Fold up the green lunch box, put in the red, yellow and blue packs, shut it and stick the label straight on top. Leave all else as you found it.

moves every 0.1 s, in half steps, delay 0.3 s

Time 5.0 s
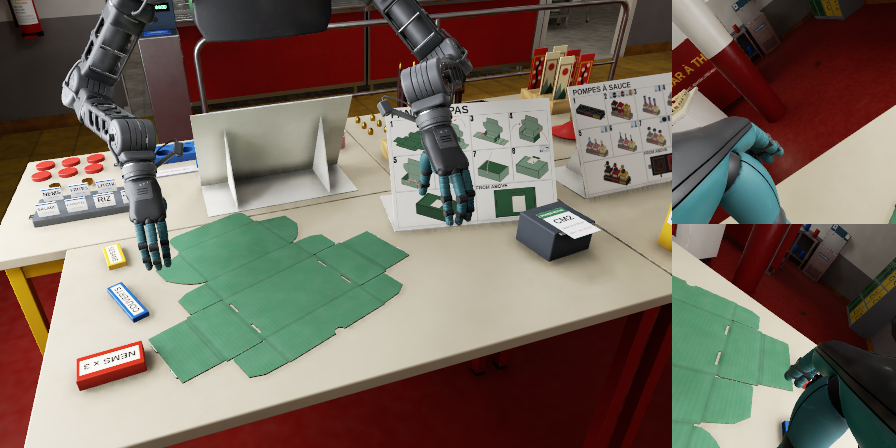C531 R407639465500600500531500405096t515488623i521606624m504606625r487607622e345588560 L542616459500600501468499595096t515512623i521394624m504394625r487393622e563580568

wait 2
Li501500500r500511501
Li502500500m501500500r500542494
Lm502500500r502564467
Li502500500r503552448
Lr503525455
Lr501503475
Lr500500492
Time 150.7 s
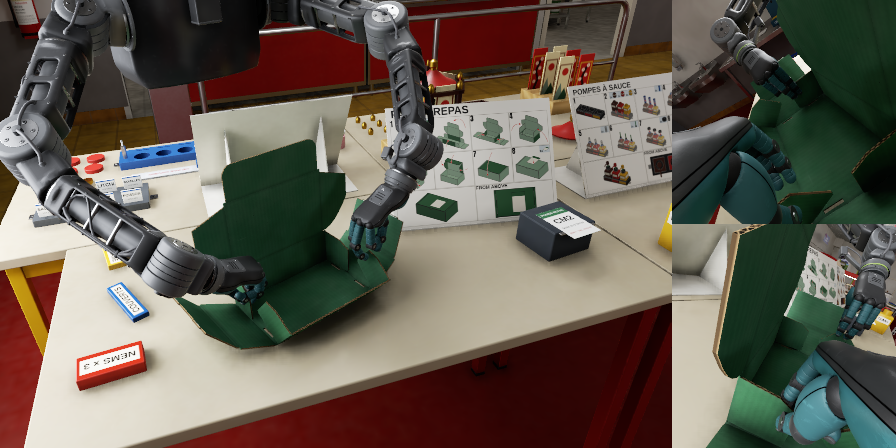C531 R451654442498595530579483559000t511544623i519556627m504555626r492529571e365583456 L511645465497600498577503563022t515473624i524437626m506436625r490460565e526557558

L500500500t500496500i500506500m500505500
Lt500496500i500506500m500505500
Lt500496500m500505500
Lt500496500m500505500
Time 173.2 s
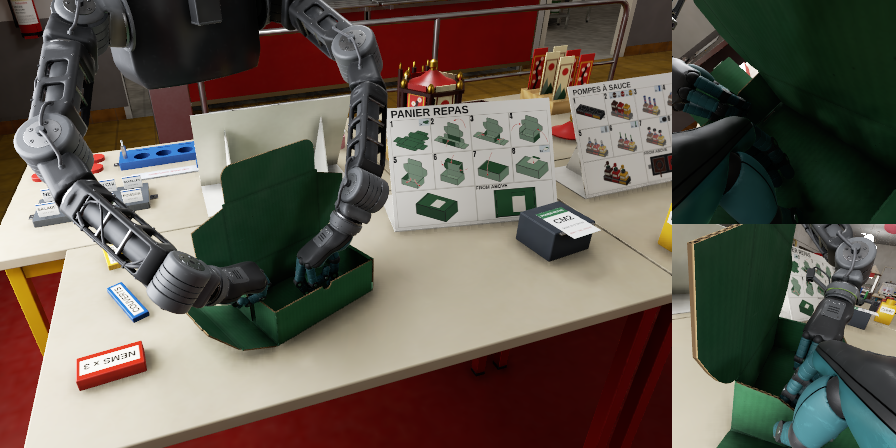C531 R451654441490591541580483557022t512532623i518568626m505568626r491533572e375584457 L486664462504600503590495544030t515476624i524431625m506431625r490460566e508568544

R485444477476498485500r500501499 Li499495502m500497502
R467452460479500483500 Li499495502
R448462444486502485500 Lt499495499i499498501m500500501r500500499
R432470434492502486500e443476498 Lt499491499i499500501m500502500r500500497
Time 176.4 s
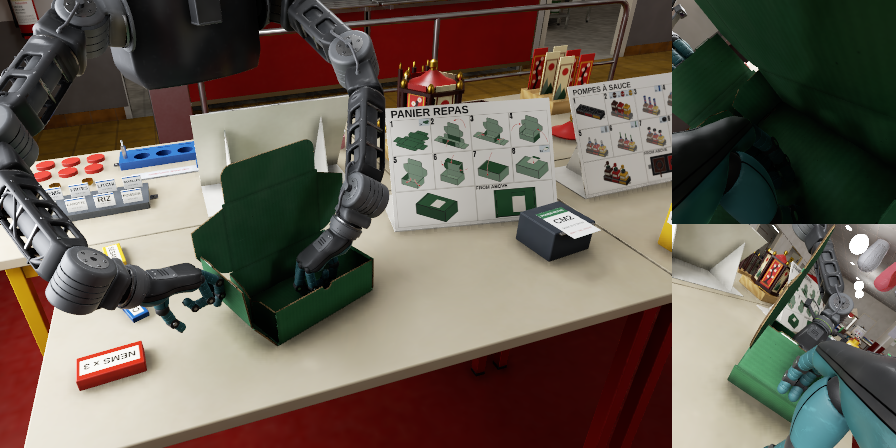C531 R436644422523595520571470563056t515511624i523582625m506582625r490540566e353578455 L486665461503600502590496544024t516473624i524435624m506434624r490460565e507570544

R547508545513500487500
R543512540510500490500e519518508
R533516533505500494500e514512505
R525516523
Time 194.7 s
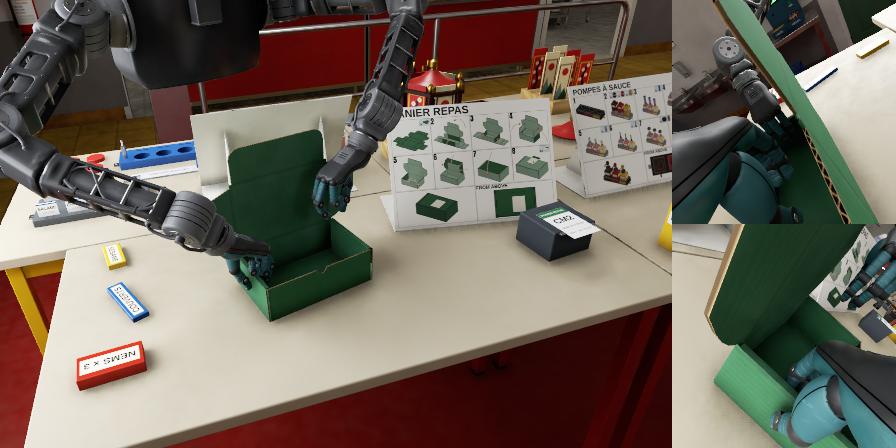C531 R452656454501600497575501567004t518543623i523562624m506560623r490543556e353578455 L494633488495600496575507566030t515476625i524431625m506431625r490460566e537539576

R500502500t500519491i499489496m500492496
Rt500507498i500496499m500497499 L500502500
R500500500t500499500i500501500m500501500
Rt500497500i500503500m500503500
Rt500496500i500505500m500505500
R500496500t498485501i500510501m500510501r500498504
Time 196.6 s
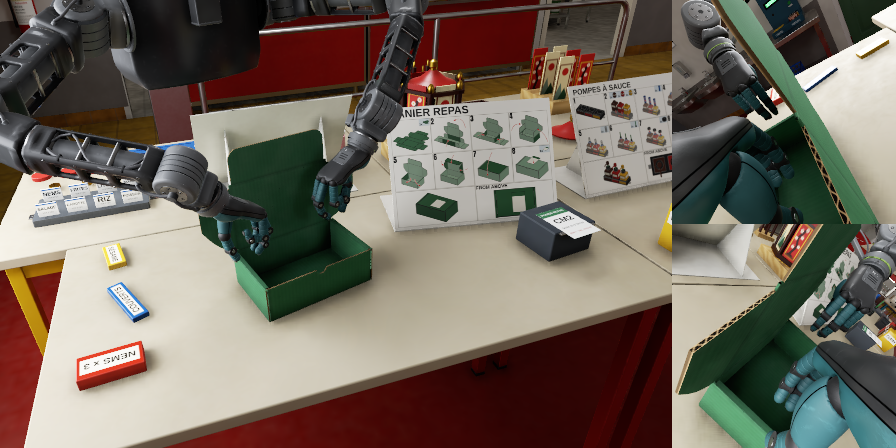C531 R452636454501600497574501567030t515525624i523570625m506569625r490540566e350569452 L494634488495600496575507566030t515476625i524431625m506431625r490460566e537539576

hold
hold
R484484489502526499500t500493500i500506500m500507500 L547480515500504500500
R471468475502550499500t500481500i500518500m500519500 L593460530500510500500
R460468468502564499500t500476500i500524500m500524500 L623452539500514500500
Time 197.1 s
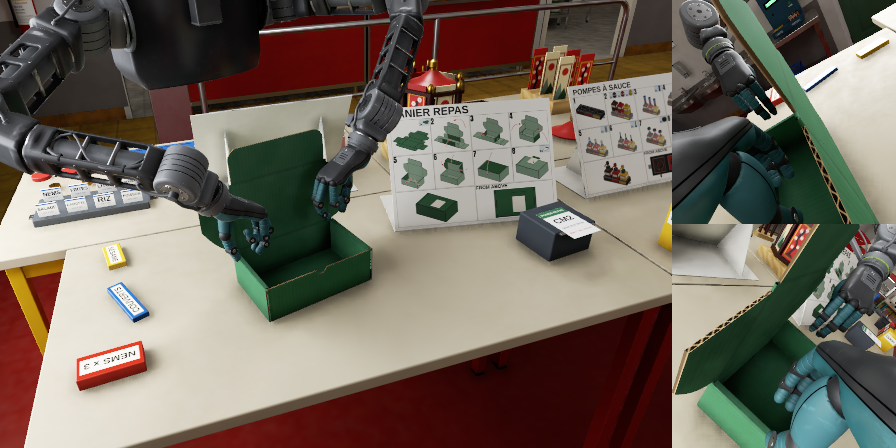C531 R452635454501600497574501567030t515525624i523570625m506569625r490540566e350569452 L494634488495600496575507566030t515476625i524431625m506431625r490460566e537539576

R463480471502564499500 L622458541500516500500
R461490469502564499500t500490500 L623460539500514500500
R464496469502562499500 L615460538500512500500
R464500469502562499500 L574472524502508499500
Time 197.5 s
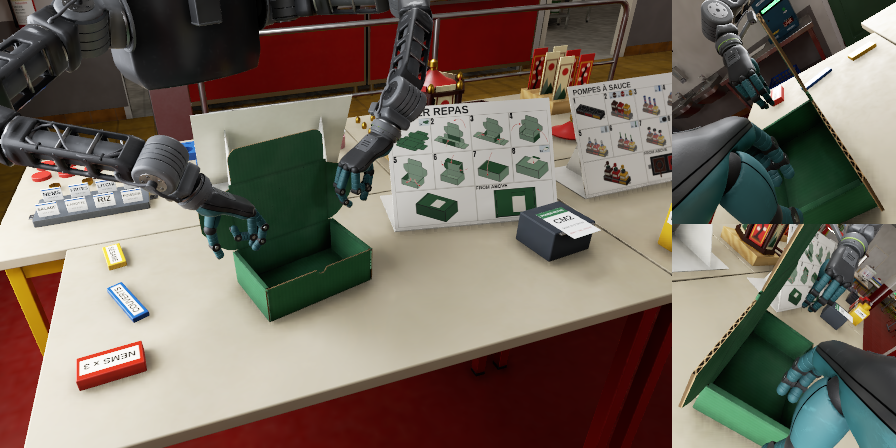C531 R448631450501600497590501544061t515509624i523585626m507585626r490540566e341565453 L508627493494600496579507562030t515476625i524431625m506431625r490460566e540540586

R463500468502564499500 L530488510502504499500
R460500468500564500500
R460500468500564500500
R463500471502564499500
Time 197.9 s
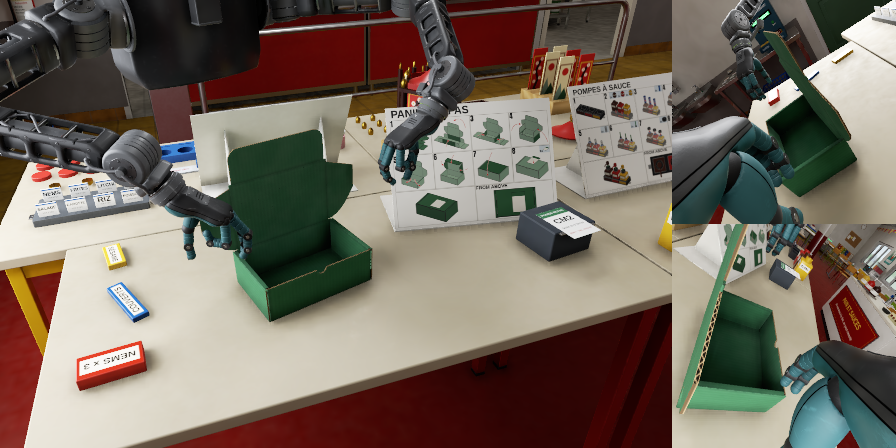C531 R440630444500600498600500501080t515499624i523594625m507594625r490540566e329561457 L530620500494600496583507555030t515476625i524431625m506431625r490460566e542540594

R464500469502564499500
R463500468502564499500e488492507
R463502468502564499500e495496504
R463506468502564499500e498498501
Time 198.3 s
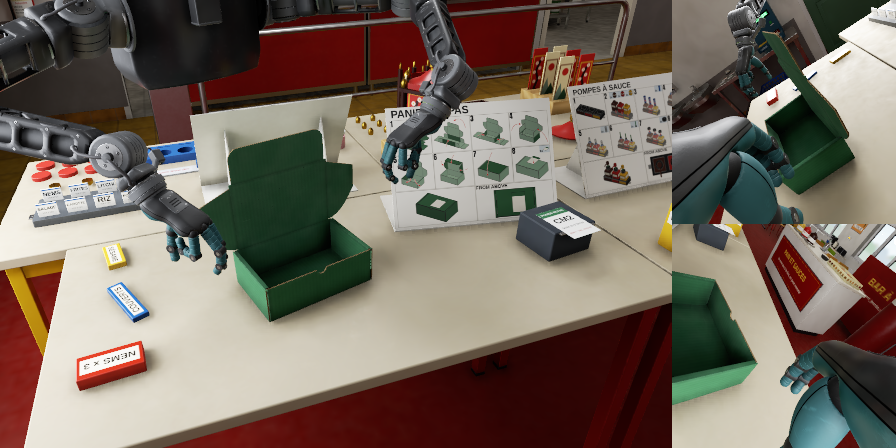C531 R432630437500600498591499458080t515499624i523594625m507594625r490540566e323559461 L530620500494600496584507554030t515476625i524431625m506431625r490460566e542540593

R460512468501562502500
R450516460500552500500
R435522451500538500500
R413524438500522500500
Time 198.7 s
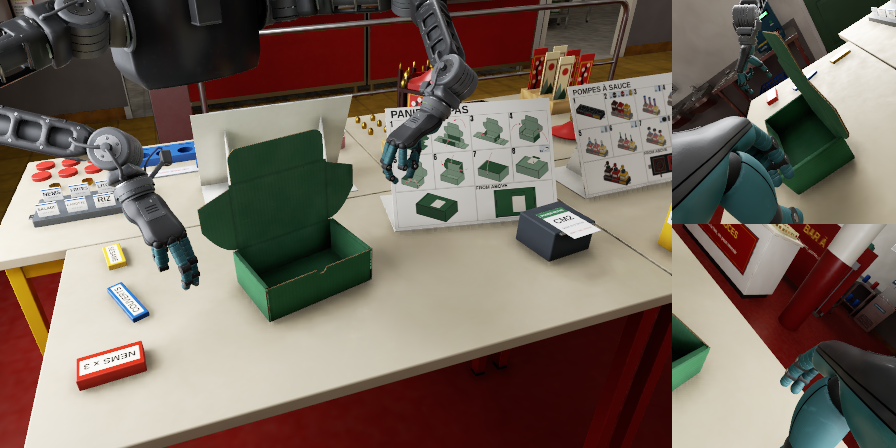C531 R424630431500600500563500423080t515499624i523594625m507594625r490540566e321558462 L530620500494600496584507554030t515476625i524431625m506431625r490460566e542540593

R402526431
R403536433
R416552443
R448582464
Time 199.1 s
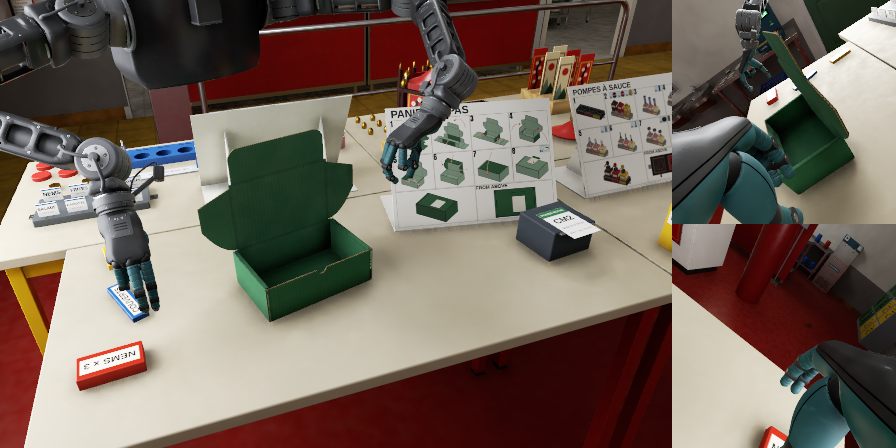C531 R412634421500600500539500408080t515499624i523594625m507594625r490540566e317556464 L530620500494600496584507554030t515476625i524431625m506431625r490460566e542540593

R475600484
R496576498
R500530500500500500500
R499502498
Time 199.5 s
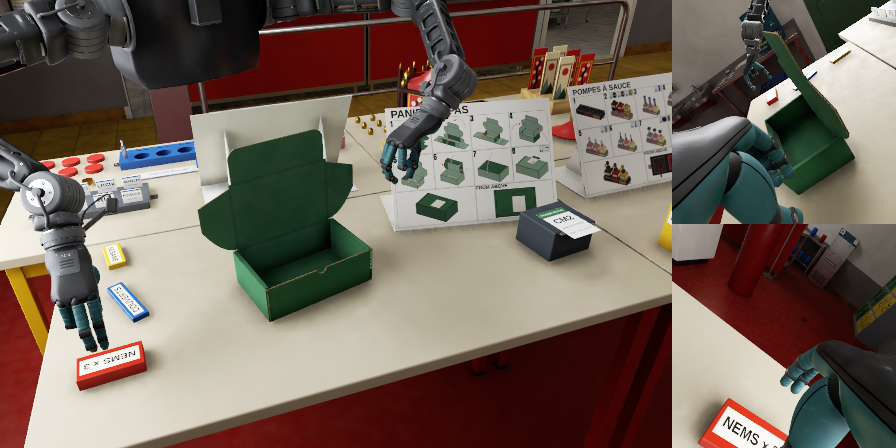C531 R395644409500600500538500408080t515499624i523594625m507594625r490540566e313554467 L530620500494600496584507554030t515476625i524431625m506431625r490460566e542540593

hold
hold
R501522502t500505500i500495500m500495500
R501542502500498500500
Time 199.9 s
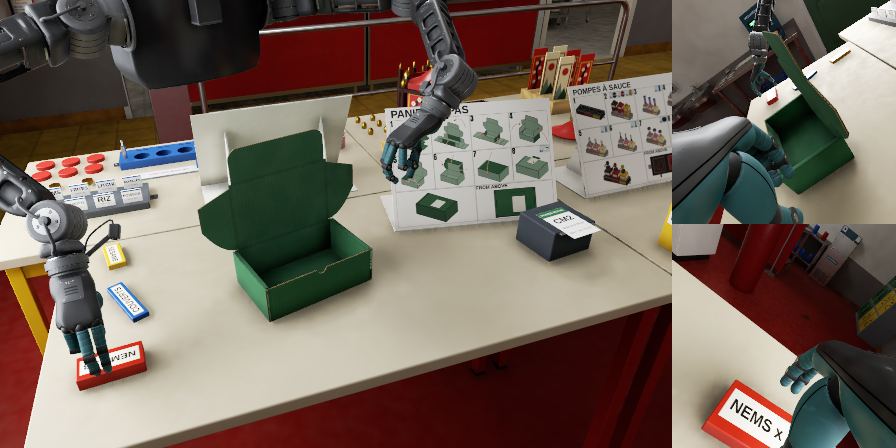C531 R394654409500600500539500408080t515499624i523594625m507594625r490540566e315558466 L530620500494600496584507554030t515476625i524431625m506431625r490460566e542540593

R501548502t500505500m500495500
R500536500t500505500i500495500m500495500
R500520500t500505500m500495500
Rt500505500i500495500m500495500
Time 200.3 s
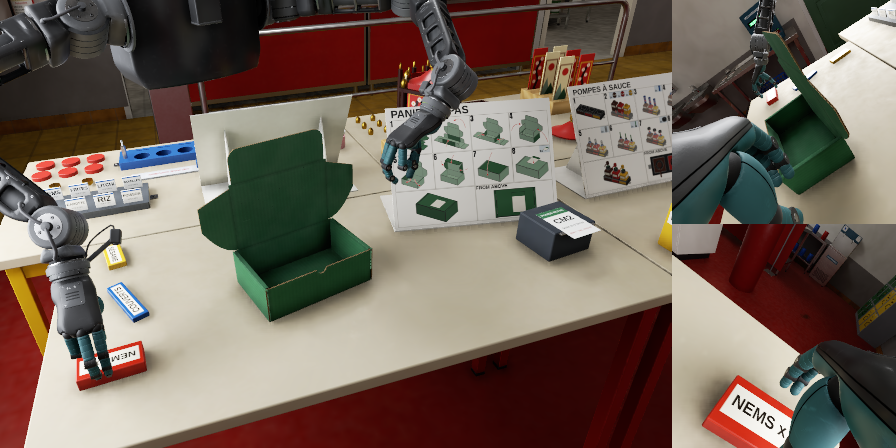C531 R394658409500600500539500408073t515503624i523591625m506590625r490540566e316560466 L530620500494600496584507554030t515476625i524431625m506431625r490460566e542540593

Rt500505500i501495500m500495500
R500500500t500505500i501495500m500495500
Rt500505500i500495500m500495500
Rt500499500i500495500m500499500
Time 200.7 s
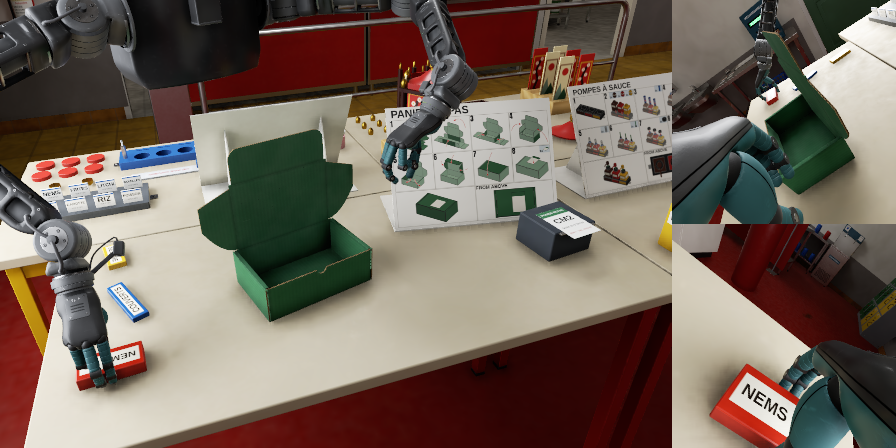C531 R394663409500600500539500408062t515508624i523586625m506585625r490540566e318562465 L530620500494600496584507554030t515476625i524431625m506431625r490460566e542540593

Rt500503500i500498500m500498500
R500492500t500511500i500496500m500495499r500500498
R500454500t501519498i499494499m500492498r500500497
R502412499t501519498i499493499
R506394501500494500500t501519497i499491499m499490498r500500497
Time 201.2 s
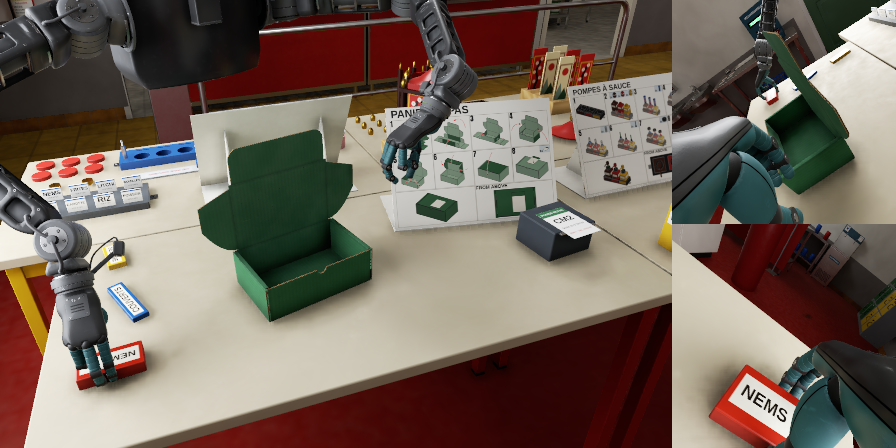C531 R394663409500600500539500408056t515510624i524580626m506581626r490540566e318562465 L530620500494600496584507554030t515476625i524431625m506431625r490460566e542540593

R514406509500484500500i499490499r500500497
R527432519500468500500
R538452527500454500500m500490498r500500497
R546468530500444500500
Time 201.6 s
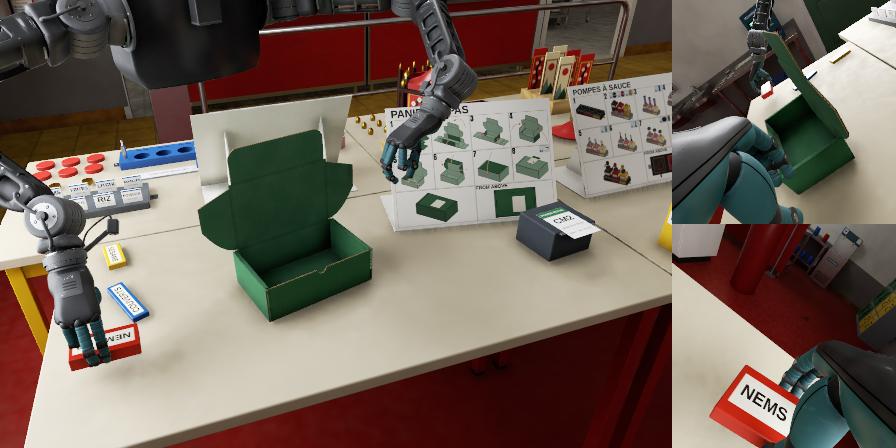C531 R395649409500600500541500409053t516513625i524581625m506581625r490540563e313556467 L530620500494600496584507554030t515476625i524431625m506431625r490460566e542540593

R552476536500440500500
R553482537500438500500r500501498
R555482536500436500500
R556482538500436500500
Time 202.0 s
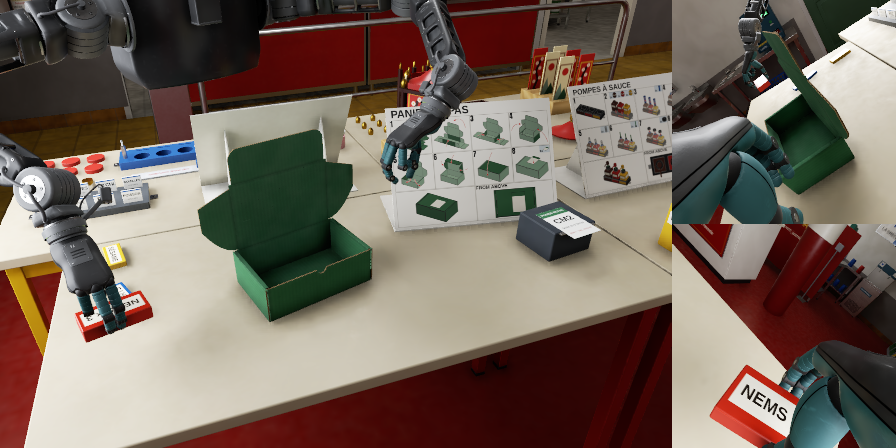C531 R401638414500600500565500424053t516513624i523581625m506580625r490541559e311551468 L530620500494600496584507554030t515476625i524431625m506431625r490460566e542540593

R559484541502438499500t500518497r500501499e529514478
R565488546502444499500e538518474
R572490548500448500500e544524472
R580494555500452500500e554530469
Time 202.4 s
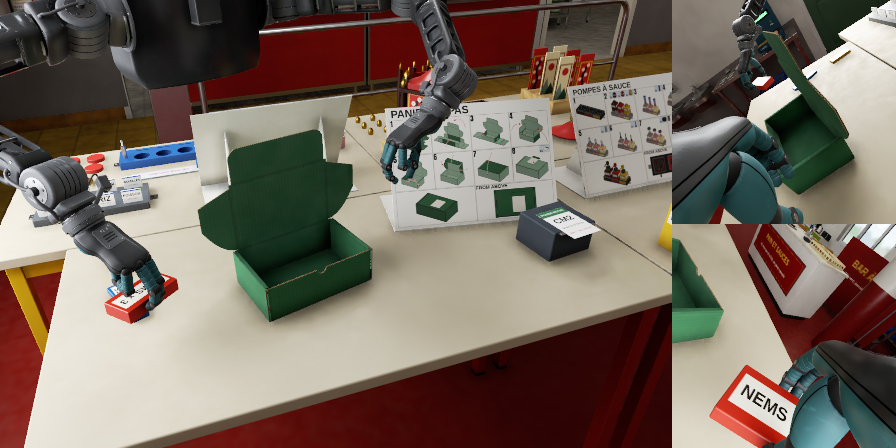C531 R413635422500600500591500459053t516513624i523581625m506580625r490541557e314554466 L530620500494600496584507554030t515476625i524431625m506431625r490460566e542540593

R585498559500456500500e557530469
R590500565500460500500
R594502567500462500500
R597502567500464500500
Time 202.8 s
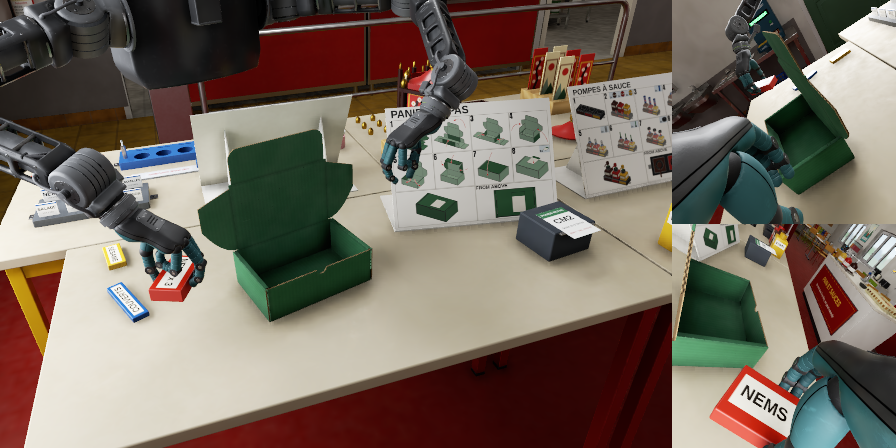C531 R427633432500600500600500495053t515512624i523580625m506580625r490542557e323558461 L530620500494600496584507554030t515476625i524431625m506431625r490460566e542540593

R598502566500464500500
R597502567500464500500e593528480
R595502566500464500500e596524484
R595502566500464500500e603522490
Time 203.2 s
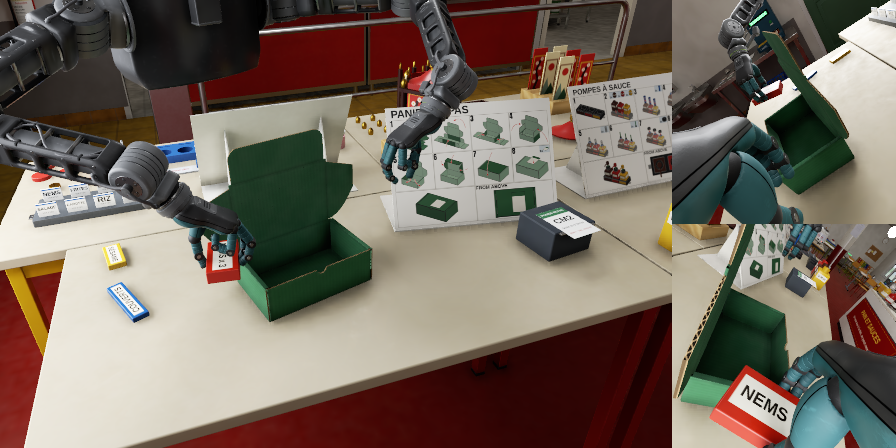C531 R446633445500600500597500522053t515512624i523580625m506580625r490542557e337565455 L530620500494600497584507554030t515476625i524431625m506431625r490460566e542540593

R590502562500466500500e599522498
R557500542500478497500
R522500516
R497502500500500500500
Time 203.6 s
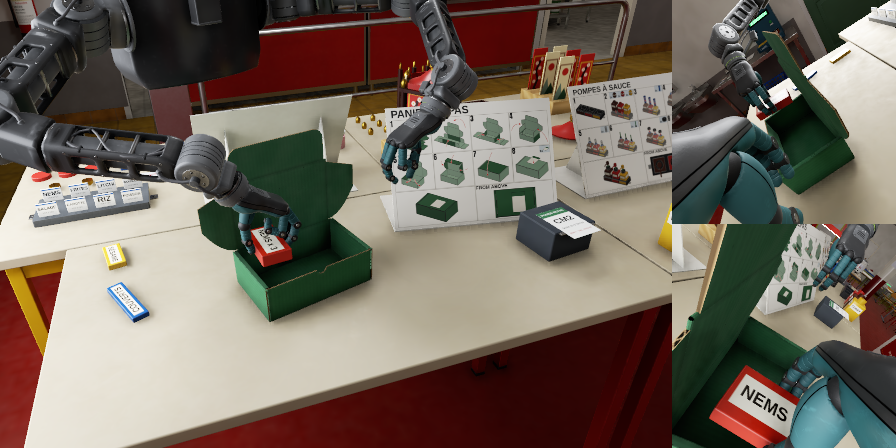C531 R465634458499600500589500546053t515512624i523580625m506580625r490542557e358571451 L530620500494600497584507554030t515476625i524431625m506431625r490460566e542540593

hold
R500498500
R503516500
R501546502
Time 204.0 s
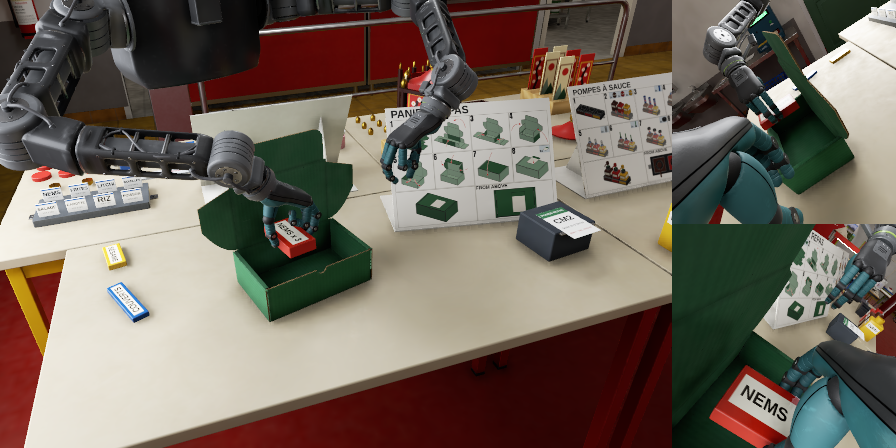C531 R473634464500600500584500555053t515512624i523580625m506580625r490542557e366573452 L530620500494600496584507554030t515476625i524431625m506431625r490460566e542540593

R501572502
R501580502
R500580500
R500580500e513528513
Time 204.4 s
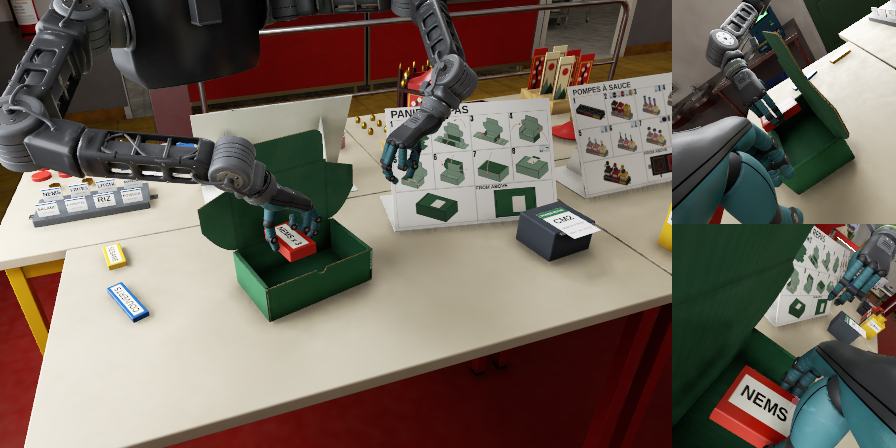C531 R473638464500600500584500555053t515512624i523580625m506580625r490542557e366575452 L530620500494600496584507554030t515476625i524431625m506431625r490460566e542540593

R500566500
R500542500
R500524500
R500520500
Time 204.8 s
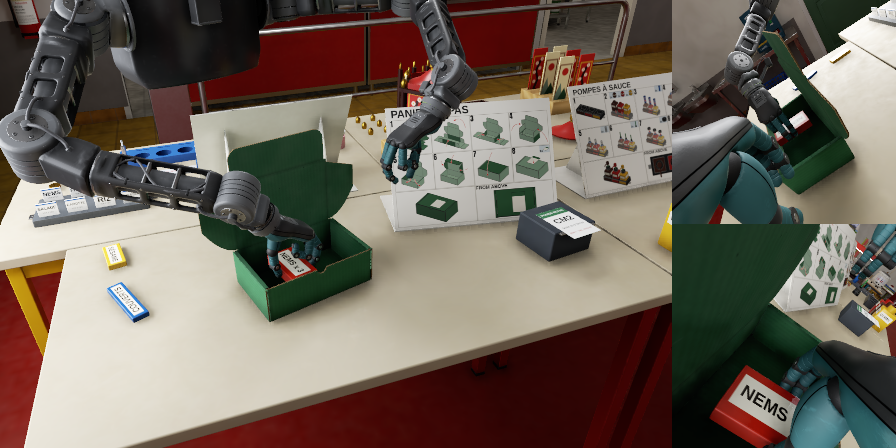C531 R473654464500600500584500555053t515512624i523580625m506580625r490542557e369581455 L530620500494600496584507554030t515476625i524431625m506431625r490460566e542540593

R502516499
hold
hold
hold
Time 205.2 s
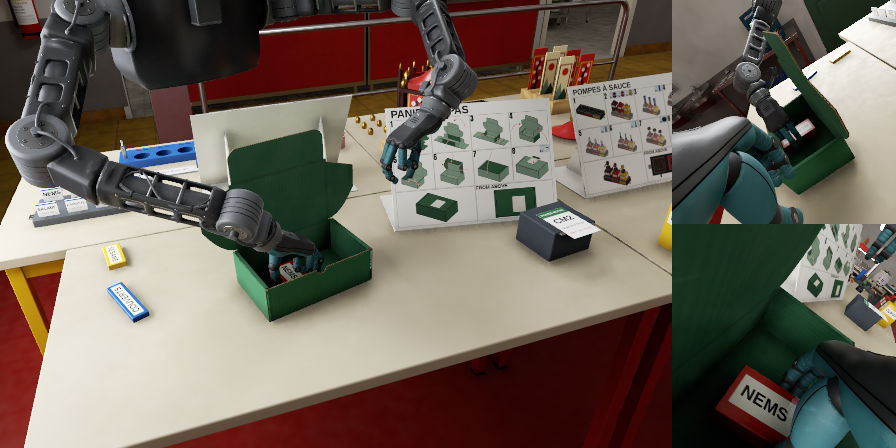C531 R473662464500600500584500555053t515512624i523580625m506580625r490542557e370584457 L530620500494600496584507554030t515476625i524431625m506431625r490460566e542540593

Rt501509499i500496499m500495499
Rt500499500i500499500m500499500
Rt500498500i500502500m500502500
Rt500496500i500504500m500505500
Rt500494500i500508500m500508500r500499502
Rr500499505
Rt500497500i500504500r500498506
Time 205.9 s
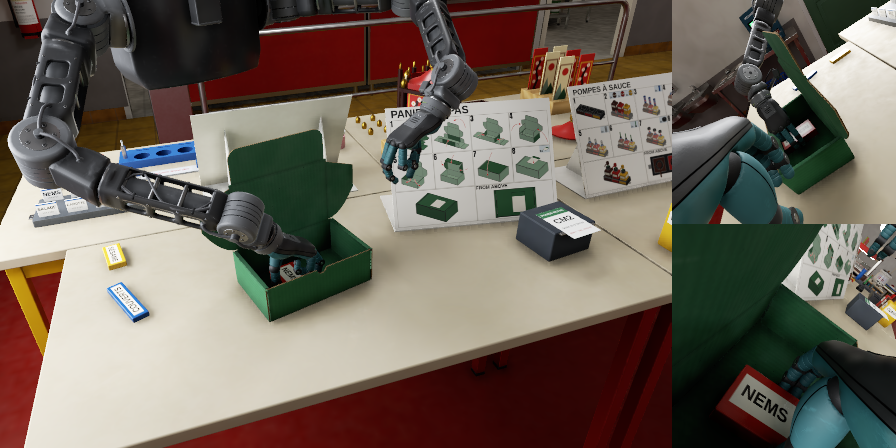C531 R473662464500600500584500555057t515510624i524581625m506582625r490542557e371585457 L530620500494600496584507554030t515476625i524431625m506431625r490460566e542540593

Rm500501500r500499506
Rr500499505
hold
R500496500t500501500
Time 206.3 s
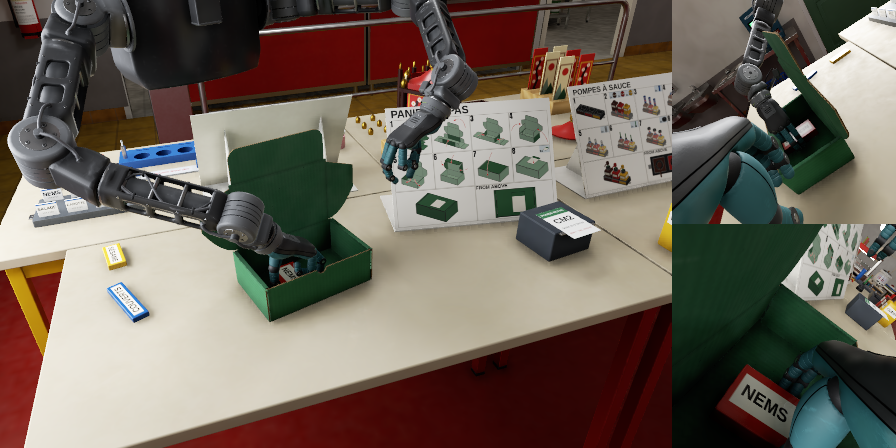C531 R473662464500600500584500555069t515505624i524588625m506589625r490541562e371585457 L530620500494600496584507554030t515476625i524431625m506431625r490460566e542540593

R500488500
R499466498
R499438498
R499418498
